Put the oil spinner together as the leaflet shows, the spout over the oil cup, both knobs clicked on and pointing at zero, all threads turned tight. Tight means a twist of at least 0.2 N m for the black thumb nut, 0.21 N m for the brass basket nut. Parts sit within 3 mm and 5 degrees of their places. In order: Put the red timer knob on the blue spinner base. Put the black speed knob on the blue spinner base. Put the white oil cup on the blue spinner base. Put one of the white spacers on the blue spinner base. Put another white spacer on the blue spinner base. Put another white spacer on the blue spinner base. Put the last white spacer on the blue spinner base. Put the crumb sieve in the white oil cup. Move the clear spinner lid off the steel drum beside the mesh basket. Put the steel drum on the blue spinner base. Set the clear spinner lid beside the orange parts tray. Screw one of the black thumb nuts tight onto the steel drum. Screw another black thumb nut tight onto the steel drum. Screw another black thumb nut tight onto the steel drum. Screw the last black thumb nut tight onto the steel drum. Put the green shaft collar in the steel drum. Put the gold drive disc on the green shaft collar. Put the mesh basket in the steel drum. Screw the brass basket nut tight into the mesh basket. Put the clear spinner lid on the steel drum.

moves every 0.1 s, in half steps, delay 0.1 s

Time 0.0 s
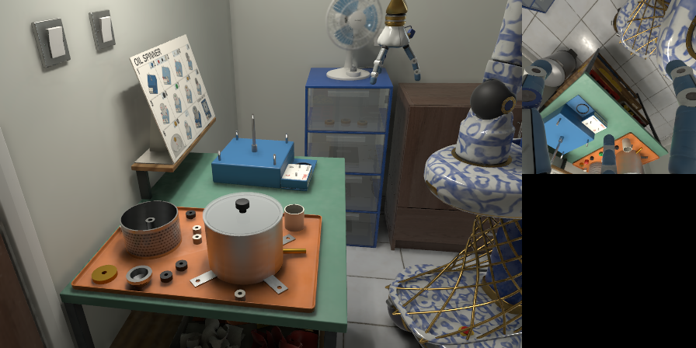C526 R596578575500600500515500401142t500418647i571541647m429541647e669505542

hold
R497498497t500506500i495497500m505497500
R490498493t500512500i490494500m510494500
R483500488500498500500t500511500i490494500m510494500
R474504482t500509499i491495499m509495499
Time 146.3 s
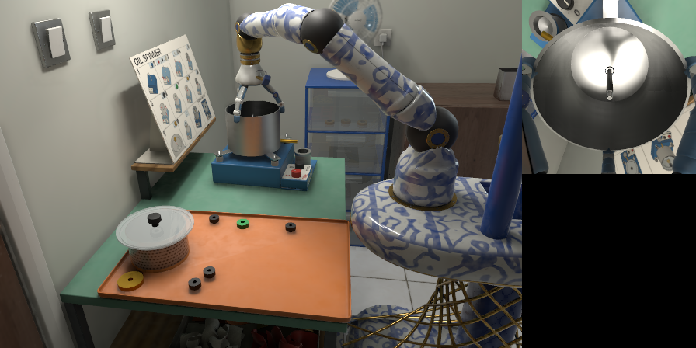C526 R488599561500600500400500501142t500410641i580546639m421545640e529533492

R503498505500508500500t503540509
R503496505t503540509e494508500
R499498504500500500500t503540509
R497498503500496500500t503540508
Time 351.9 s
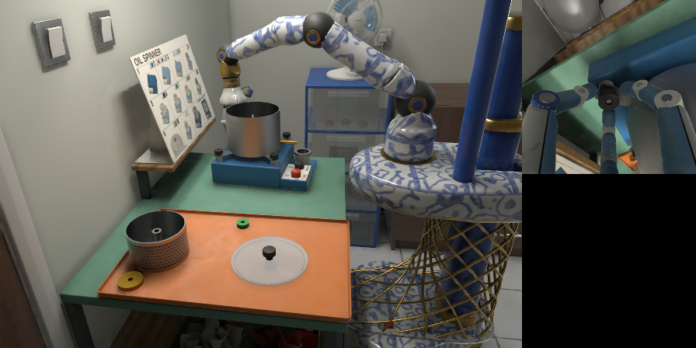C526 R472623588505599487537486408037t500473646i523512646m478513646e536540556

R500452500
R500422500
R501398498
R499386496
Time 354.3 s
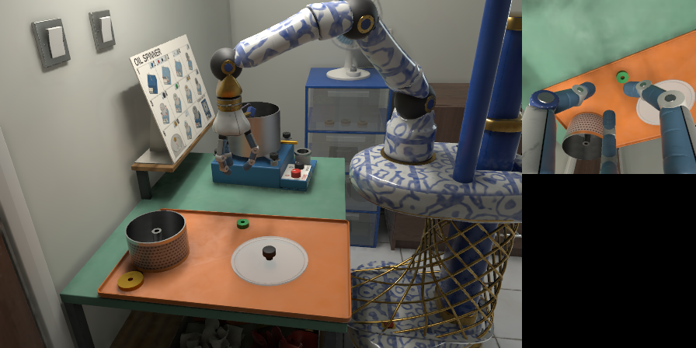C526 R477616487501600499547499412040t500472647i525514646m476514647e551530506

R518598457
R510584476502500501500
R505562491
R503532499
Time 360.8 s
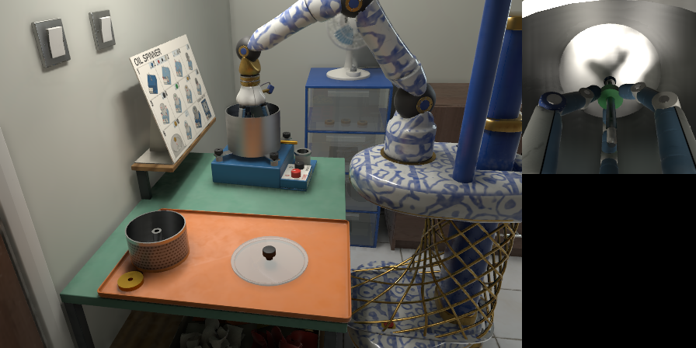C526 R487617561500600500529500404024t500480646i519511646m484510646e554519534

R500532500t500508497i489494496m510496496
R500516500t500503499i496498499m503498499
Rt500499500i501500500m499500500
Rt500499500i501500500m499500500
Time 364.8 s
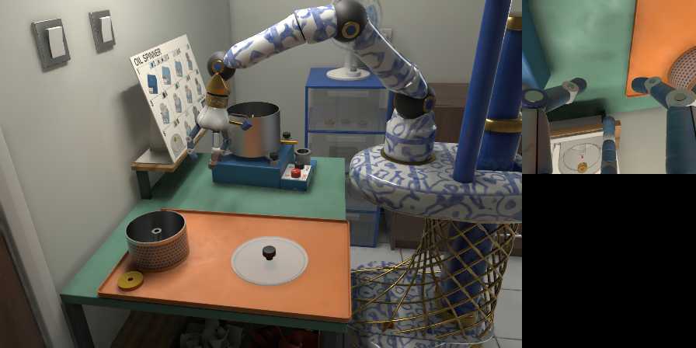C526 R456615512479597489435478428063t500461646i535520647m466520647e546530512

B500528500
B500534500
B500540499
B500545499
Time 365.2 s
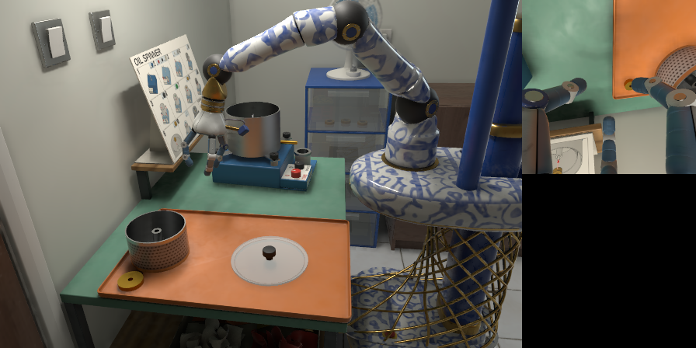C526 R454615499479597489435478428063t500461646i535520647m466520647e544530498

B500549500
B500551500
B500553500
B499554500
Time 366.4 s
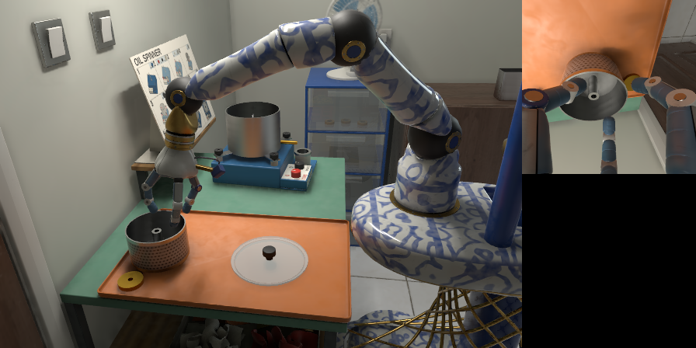C526 R443616442479597489435478428063t500461646i535520647m466520647e533530441

B500513500
hold
hold
hold
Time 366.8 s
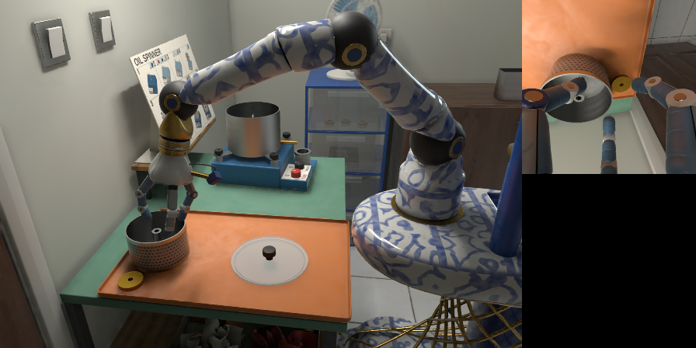C526 R442616437479597489435478428063t500461646i535520647m466520647e533530438

hold
hold
R496490499500502500500
R489482495498504499500
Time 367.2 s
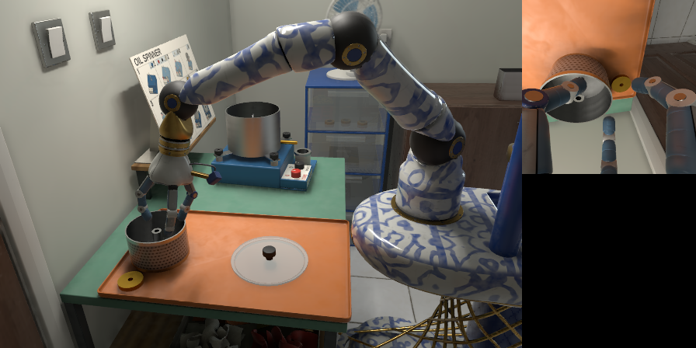C526 R442615437479597489434478428063t500461646i535520647m466520647e533530438

R467490485496510501500
R443504476493518502500
R419518464491526501500
R406526458489530503500
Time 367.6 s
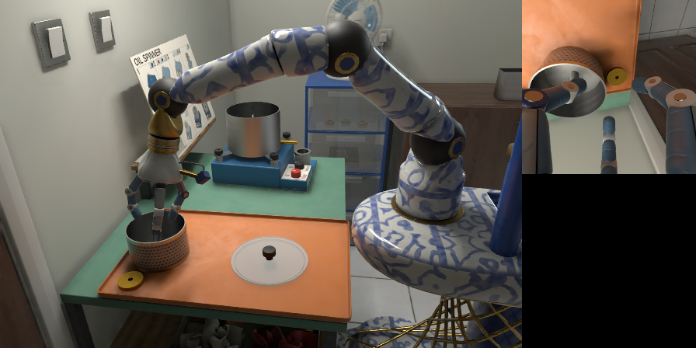C526 R433614434478597488428475435063t500461646i535520647m466520647e525539437

R406540458489530503500
R418550462488528505500
R445554474491518503500
R471548487495510503500
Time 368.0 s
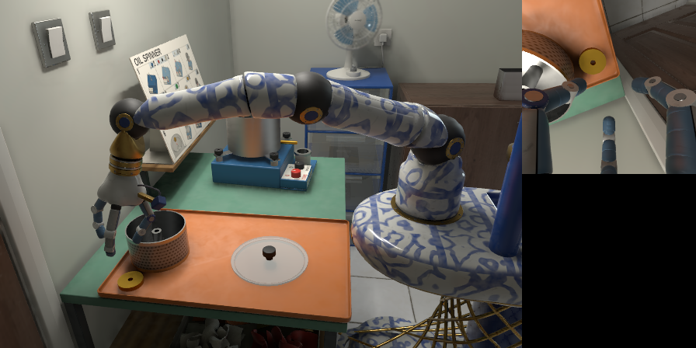C526 R415623425474596487416471453063t500461646i535520647m466520647e512562440

R487528494497504503500
hold
hold
hold
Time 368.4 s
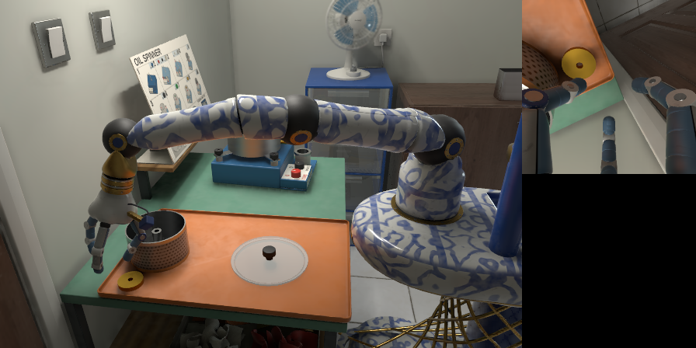C526 R413628424473595486415469456063t500461646i535520647m466520647e511565441

hold
hold
hold
R498500499
hold
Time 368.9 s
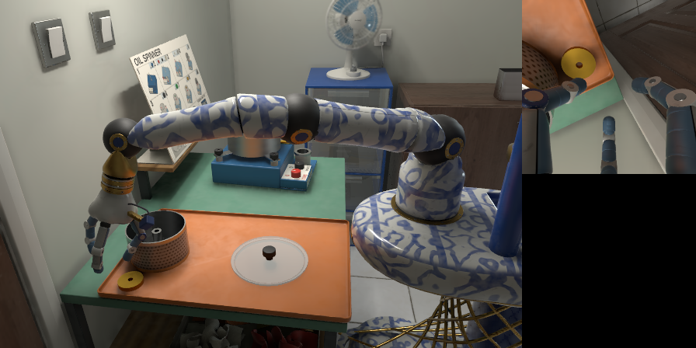C526 R413628424473595486416469456063t500461646i535520647m466520647e511565441

hold
hold
R502516501499500502500
R502532501499500504500
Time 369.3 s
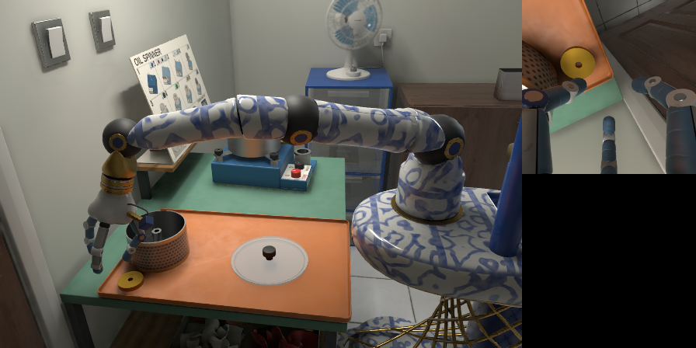C526 R413629424472595486416469456063t500461646i535520647m466520647e511565440

R500544500496500505500
R499546502496500507500
R499540502
R502530501
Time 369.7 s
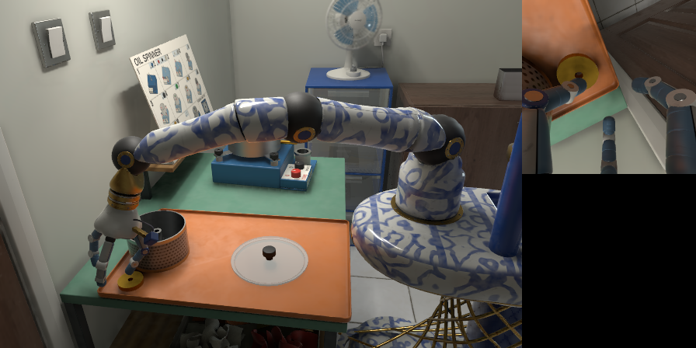C526 R412638424469594484417465457063t500461646i535520647m466520647e512564439

R502520501
R500506500
hold
Rt500498501
R502500501
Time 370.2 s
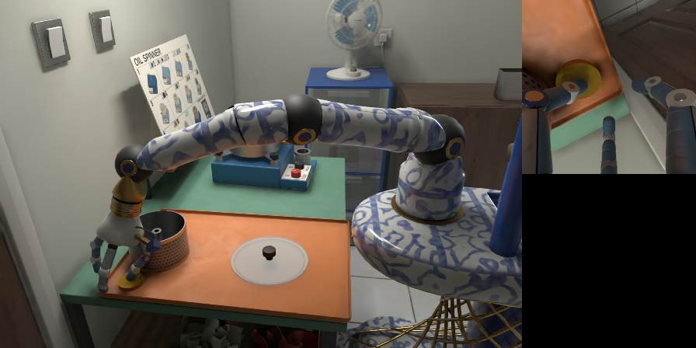C526 R413641424469594484417465457062t500462646i535520647m466520647e512565438

R513500500
R525502500t500497501e521466479
R536502499
R540500498500500500500t500494501
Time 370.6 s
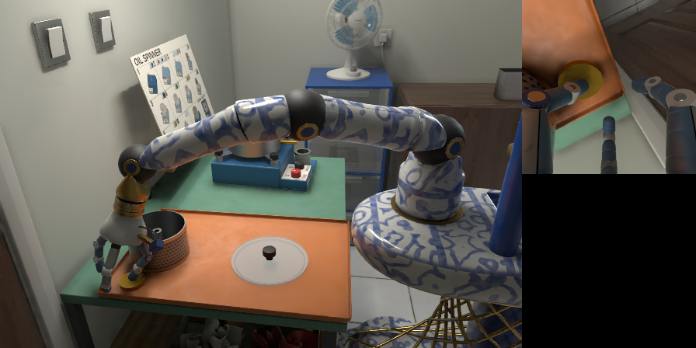C526 R416641424468593483417464457061t500464646i535520647m466520647e515559435

R543502497t500493501
R542502499
R541502496t500492501
R540502498
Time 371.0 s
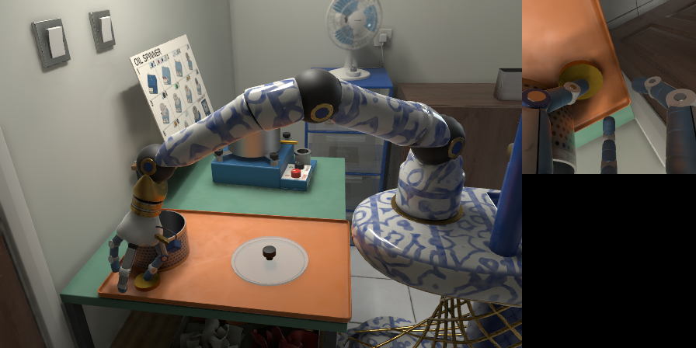C526 R424641424468593483417464457061t500463646i535520647m466520647e520549433

R542502499t500491501
R542502499
R539502497
R532502497t500492501
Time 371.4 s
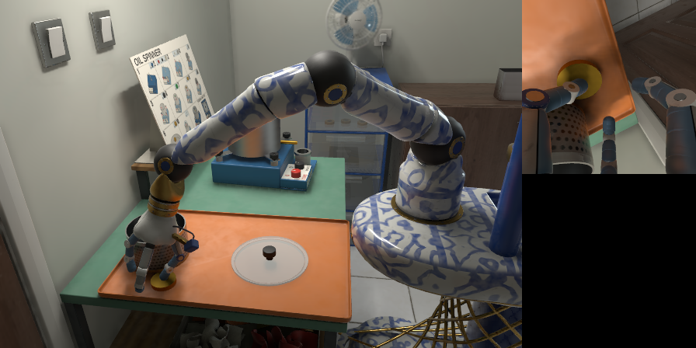C526 R433640424468593483417464457063t500461646i535520647m466520647e525542432

R520500498
R507498498
R500488500
R500478500t500494501
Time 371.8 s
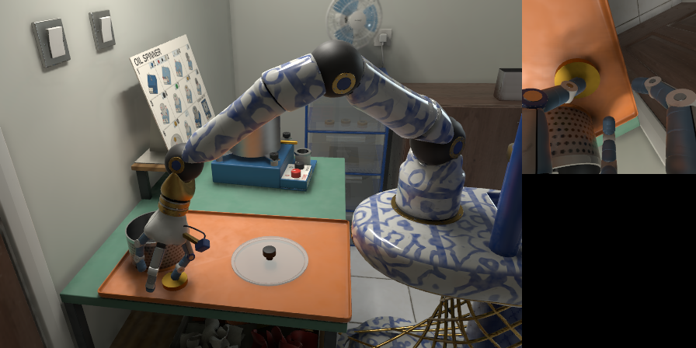C526 R436640423468593483417464457065t500458647i535520647m466520647e526540432

R500482500t500497501
Rt500504500
Rt500506499
R499498502t500506499
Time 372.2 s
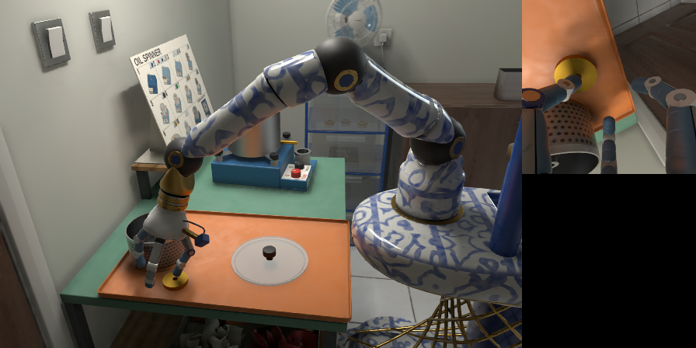C526 R436638423468593483417464457066t500456647i535520647m466520647e527539432

hold
hold
R500478500
R502456501503496499500
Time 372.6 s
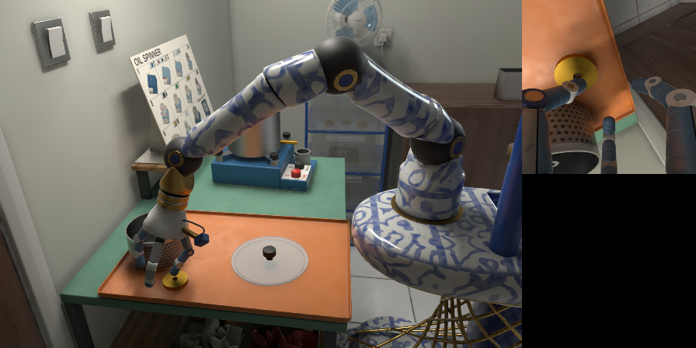C526 R436637423469593483417464457063t500460647i535520647m466520647e528539432

R507446504509490492500
R513452506515484486500e504502489
R518470508520474475500e490522486
R524492512525466468500
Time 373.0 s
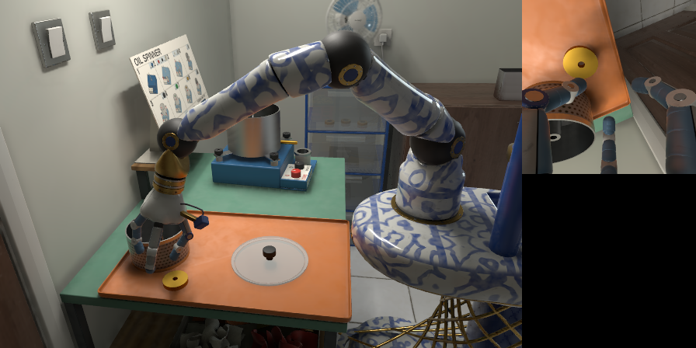C526 R438627424476596488419473448063t500461647i535520647m466520647e529538431

R523522513522466469500
R519546512517474474500
R512556508509484484500
R506552502504492493500
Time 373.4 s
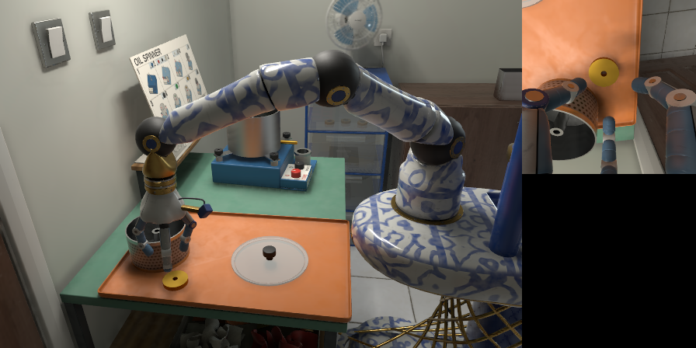C526 R443632427498600499429498429063t500461647i535520647m466520647e522548430

R504530501
hold
R500500500500500500500
hold
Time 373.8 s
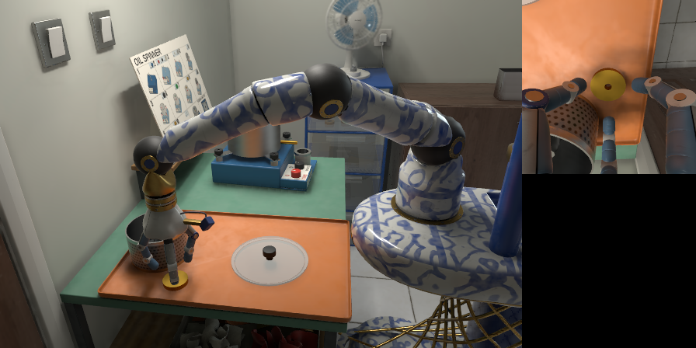C526 R444638427500600500431500428063t500461647i535520647m466520647e521550430

hold
R501510503
R501522503
R501530503
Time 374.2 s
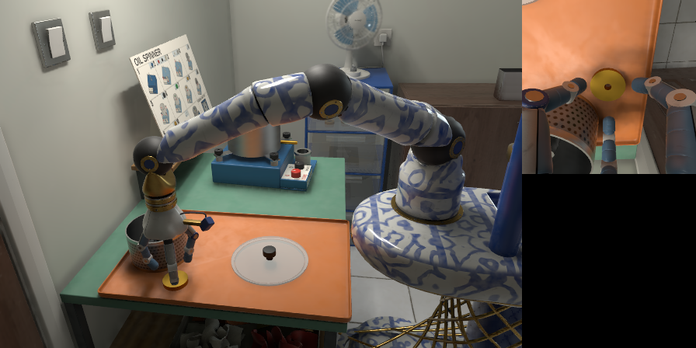C526 R444639427500600500431500428063t500461647i535520647m466520647e521550430

R502532501
R502528501
R502522501
hold
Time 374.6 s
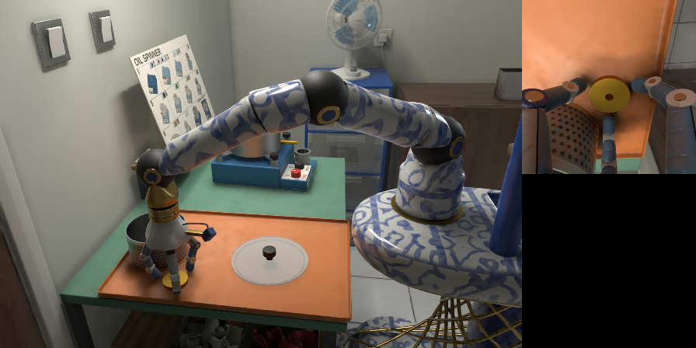C526 R444646428500600500431500428063t500461647i534520647m466520647e520553430

R500508500
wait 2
R500504500
R500500500t500502500i498499500m502499500
Rt500505500i496498500m504498500
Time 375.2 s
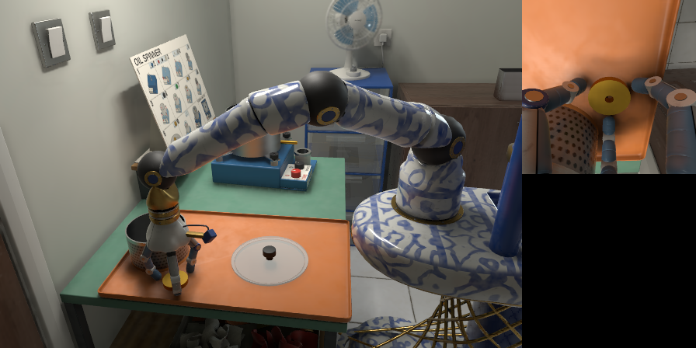C526 R444646428500600500431500428063t500461647i534520647m465520646e520553430

hold
Rt500505500i496498500m504498500
Rt500505500i496497500m504498500
Rt500505500i496497500m504498500
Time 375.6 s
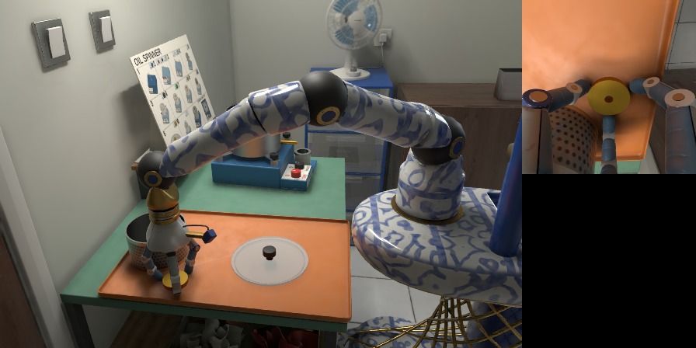C526 R444646427500600500431500428055t500466646i532519647m469518646e520553430

Rt500505500i496497500m504498500
R500500500t500499500i495497500m504498500
R500500500t500501500i498499500m501499500
Rt500506498i493496498m506496498
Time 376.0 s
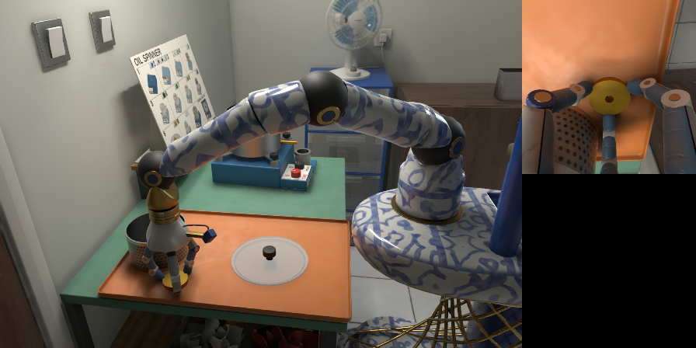C526 R444646428500600500431500428048t500469647i529516647m472516647e520552430

Rt500511497i488494496m511493496
Rt500513496i486492495m514492495
Rm513492495
Rt500511496
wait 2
R500480500
R500456500
R499422502
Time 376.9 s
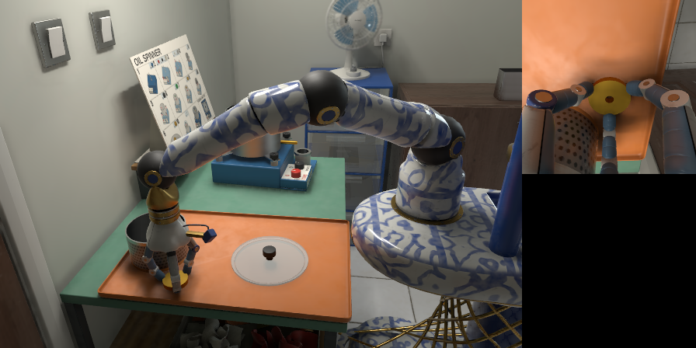C526 R444643428500600500431500428046t500470646i528516646m473516646e521550430

R502400507e519462506
R508394528
R516404551
R524422583
